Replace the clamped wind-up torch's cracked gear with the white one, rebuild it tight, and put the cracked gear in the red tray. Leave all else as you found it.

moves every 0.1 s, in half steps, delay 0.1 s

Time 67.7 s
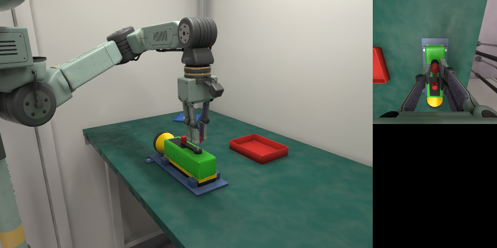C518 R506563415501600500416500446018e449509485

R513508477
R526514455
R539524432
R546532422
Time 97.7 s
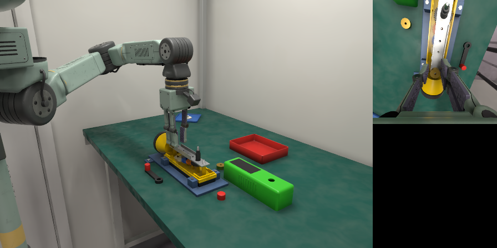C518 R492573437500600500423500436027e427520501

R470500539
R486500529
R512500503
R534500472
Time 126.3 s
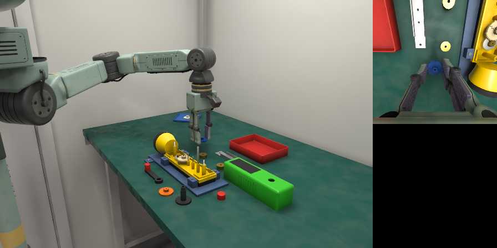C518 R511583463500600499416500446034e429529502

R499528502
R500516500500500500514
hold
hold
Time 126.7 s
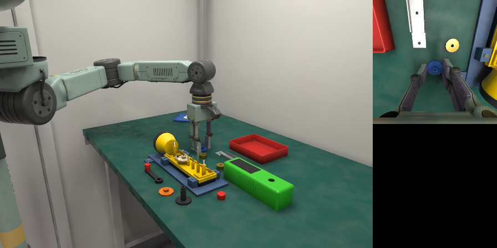C518 R511591464501600500416500446035e429534502

hold
hold
hold
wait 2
R499476497
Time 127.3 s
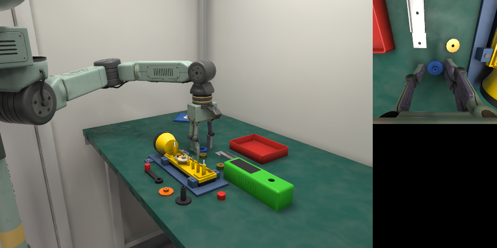C518 R511591464500600500416500446047e429534502

R499446497
R498414495
R492404485
R483412461
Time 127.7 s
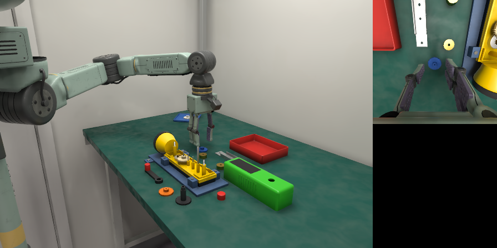C518 R511581464500600500416500446048e429529502

R473438436
R463466416
R458492407
R459516405
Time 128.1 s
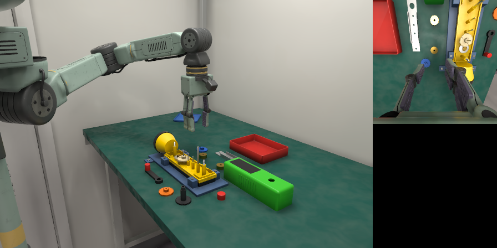C518 R506567452501600500416501446048e430520500

R461534406
R468554427
R477566447
R487558472
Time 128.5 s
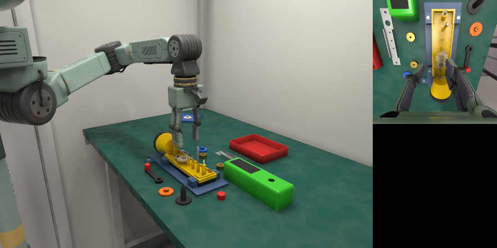C518 R498573433501600500416501446048e434520498

R494540488500500500477
R499522497
hold
R502502501
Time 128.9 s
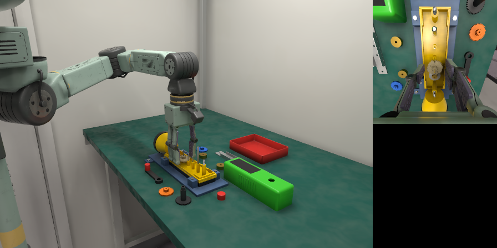C518 R496583430500600500416501446045e436524498

hold
hold
hold
hold
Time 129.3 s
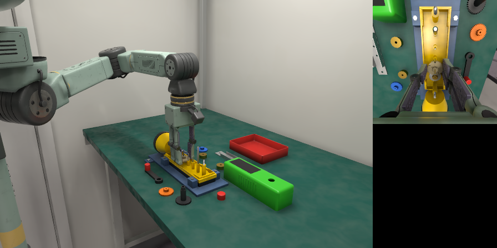C518 R496583430500600500416500446034e436524498

R500476500
R500448500e499486497
R500426500e498474495
R503420504
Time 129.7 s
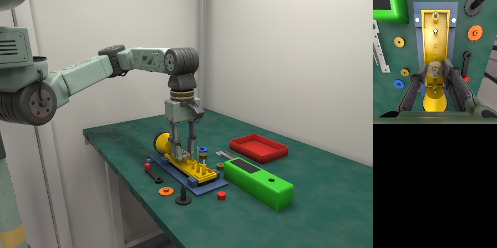C518 R496576430501600500416501446034e436521497

R514442522
R528476543
R546512566
R556532582
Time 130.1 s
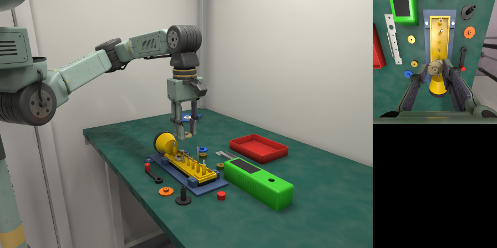C518 R499566434500600500416500446034e435518497

R562540592
R565542596
R564542593
R561542589501500498500
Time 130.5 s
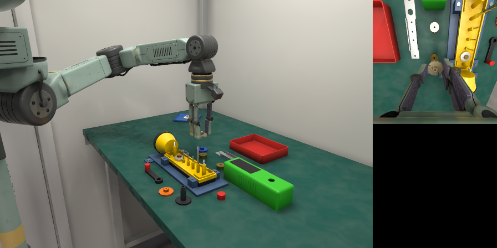C518 R512573452500600499416499446034e435524498

R560548587
R554556577
R537556551
R520548527
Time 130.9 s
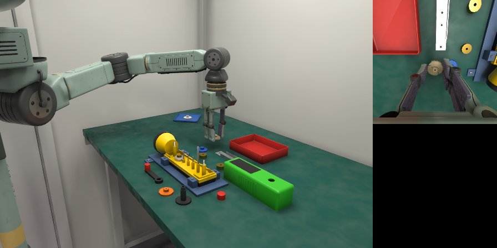C518 R524583470500600499416499446034e438530498

R509532509
R503520504501500498514
R500508500
hold
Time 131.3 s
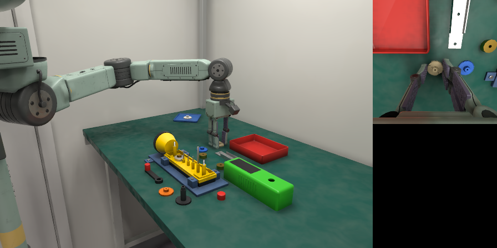C518 R526591474500600500416500446034e439533498

hold
hold
hold
hold
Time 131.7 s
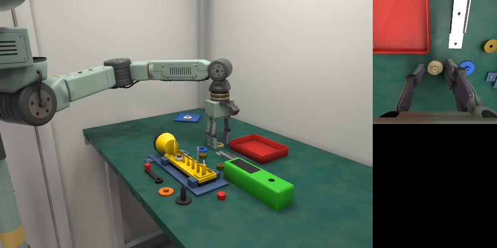C518 R526591474501600500416500446048e439533498

hold
R498476504
R494452513
R486444542500496500500
R477462571500492500500
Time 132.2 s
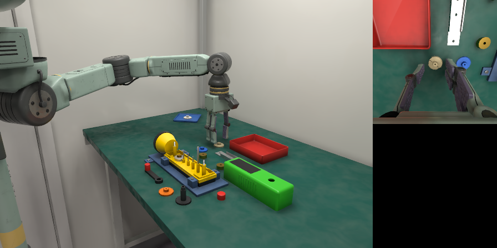C518 R525584476501600500416501446048e438531498

R468480594500484500500
R466496599500476500500
R466502603500468500500
R465502605500464500500
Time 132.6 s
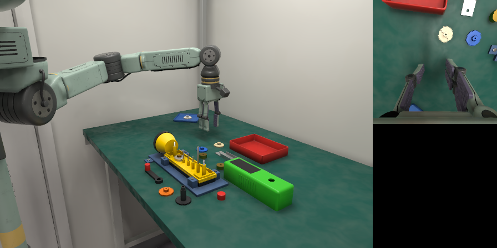C518 R518581498501600500426500433048e428529502

R465502605500460500500
R466502603502458501500
R466502603502458501500e481506507
R465502605500458500500
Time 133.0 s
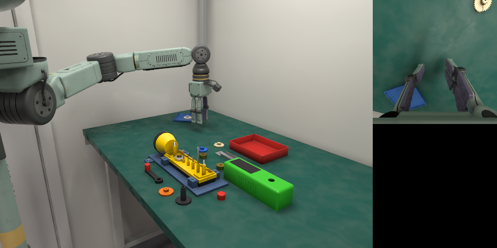C518 R511581520501600500449500414048e422529504

R463504604500462500500
R466502603502466501500
R467504602502472501500
R468508600502478501500
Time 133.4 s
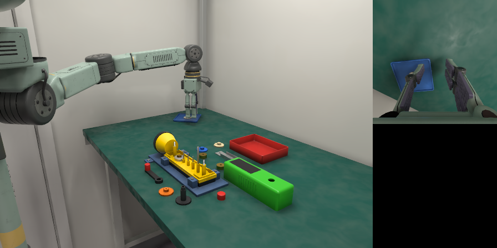C518 R504582539500600499470499405048e421530504

R473516580502488501500
R483518554
R491512527
hold
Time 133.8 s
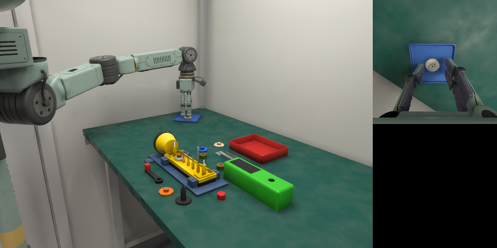C518 R499585554500600499478499402048e425531503

hold
hold
hold
R501512503
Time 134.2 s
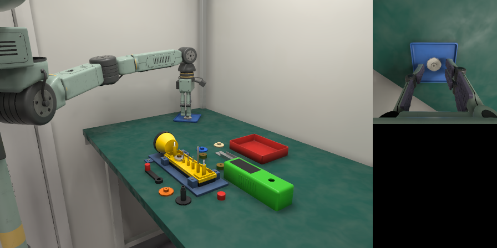C518 R499585554500600500478500403048e425531503

R503524504500498500500
R504526502
R502520501500500500477
R500510500
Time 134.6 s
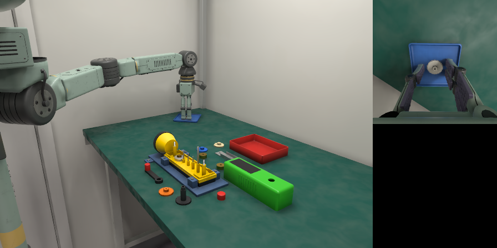C518 R499589555500600500479500402048e425533503

R500506500
hold
hold
hold
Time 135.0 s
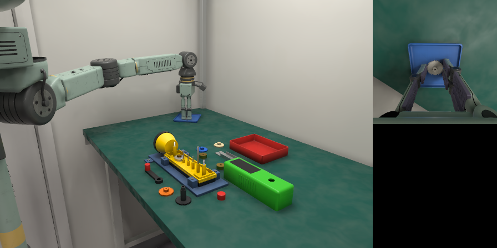C518 R499590555500600500478500402034e425534503

hold
R500478496
R500450487
R500428462
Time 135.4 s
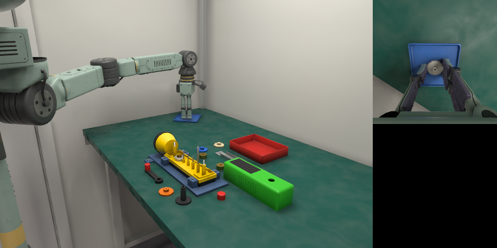C518 R499585553500600500478500402034e424531503

R497428437500502500500
R498444412500508500500
R498466399498512499500
R497484392497514501500
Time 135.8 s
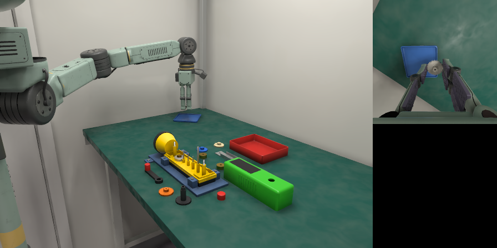C518 R499574540500600501475501403034e417526504

R497488387497518501500
R497490390497522501500
R497492387497524501500
R497492390497526501500e490502502
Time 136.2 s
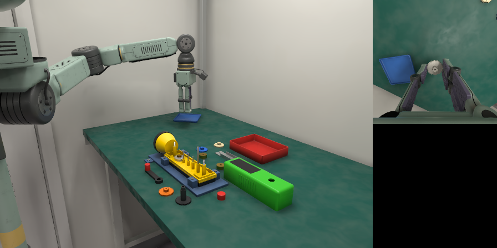C518 R499571517501600501462501408034e410523505

R498492388497528501500
R498492388497530501500
R497492386498530499500
R498490388498530499500
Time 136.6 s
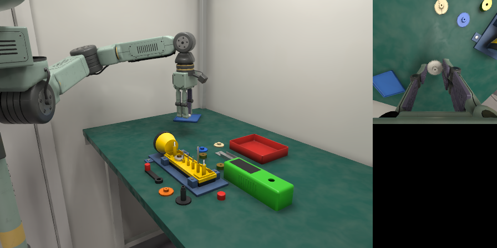C518 R498569491501600501442501419034e409523505

R498492388497530501500
R500492389499528502500
R498492388500526500500
R497490390498524499500
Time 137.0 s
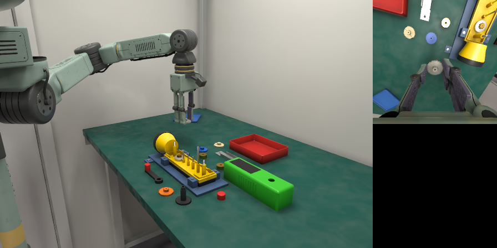C518 R497568471500600501428501430034e414521504

R498490388497524501500
R499492391499520502500
R497498392500516500500
R498510394498510499500
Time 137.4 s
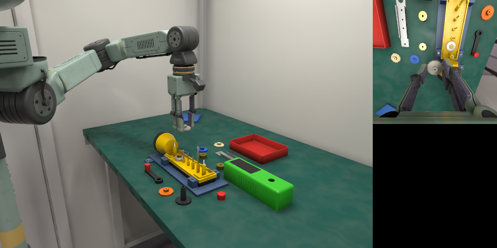C518 R497566445500600501418501443034e426517500

R498526403498506499500
R498538435
R499542464498502499500
R501528489
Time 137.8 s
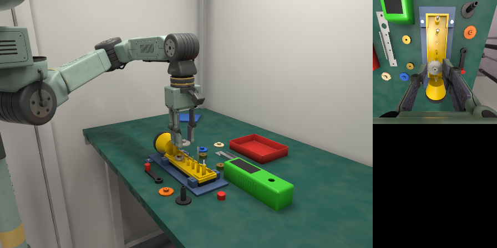C518 R496572430501600501416501446034e435517497

R501512498
hold
hold
R500516500
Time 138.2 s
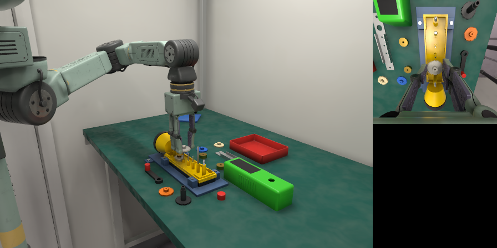C518 R496575430501600500416501446034e435519497

R500532500501500503500e505522504
R500538500
R500530500500500500500
R500518500
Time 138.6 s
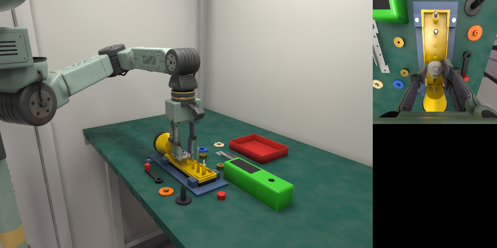C518 R496580430500600500416500446034e436522497

R500510500500500500514
hold
R500502500
hold
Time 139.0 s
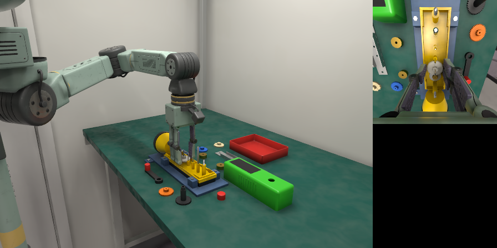C518 R496582430500600500416500446042e436523497

hold
hold
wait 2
R502470505
R506440514
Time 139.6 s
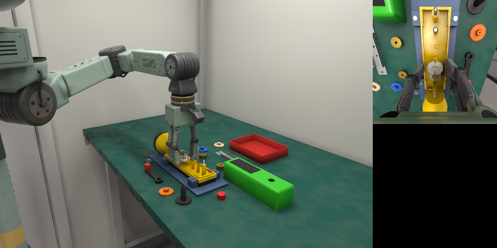C518 R496582430500600500416500446048e436523497

R518426537
R527432564
R536456586
R542480598
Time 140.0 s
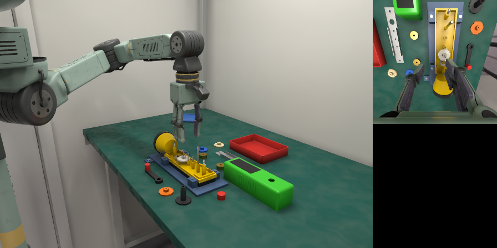C518 R500568439500600500416500446048e433518498

R545506604
R543528596
R532560576
R520584550
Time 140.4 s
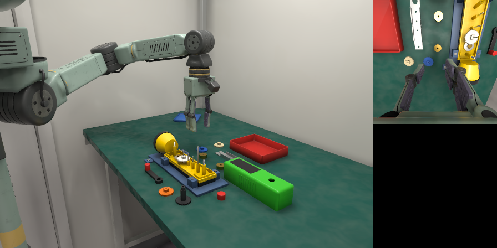C518 R509570460500600499416499446048e429521500

R510586525
R503568508
R500534500
R499512497
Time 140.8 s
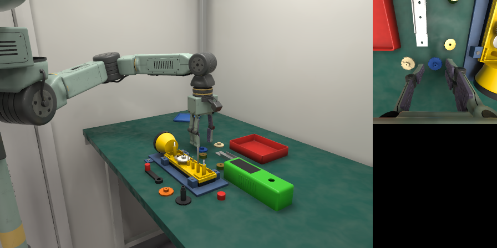C518 R511586464500600500416500446048e429529502

hold
R500500500
R500502500
R500516500
R500528500500500500477
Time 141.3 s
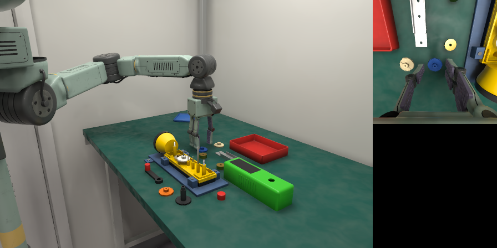C518 R511586464500600500416500446048e429529502

R500524500
R500514500
hold
hold
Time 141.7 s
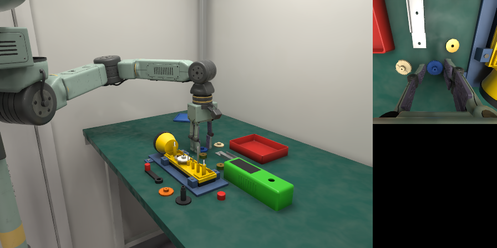C518 R511591464500600500416500446039e429531502

hold
hold
hold
R502474501
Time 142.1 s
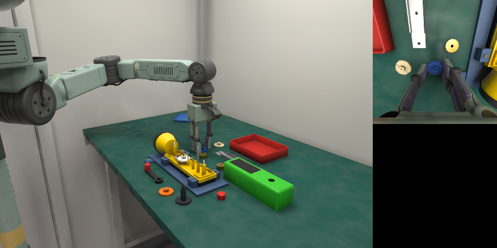C518 R511591464500600500416500446034e429531502

R501442498
R496414485e503466495
R490404466e507458490
R482422440
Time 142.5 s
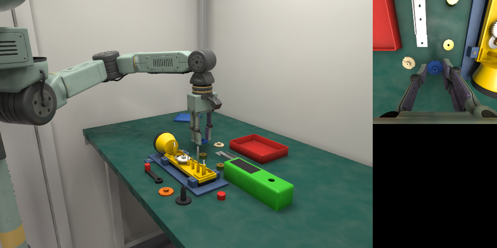C518 R511580463500600500416500446034e429527501

R475446415
R470470397
R468486391
R469506394
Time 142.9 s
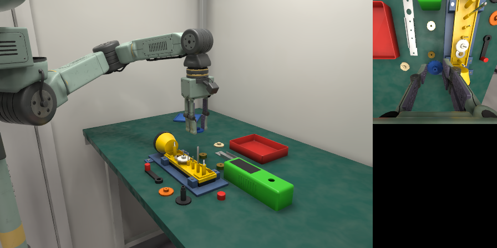C518 R506567447500600501416501446034e433519498

R471520399
R478534425
R488540456
R495528482
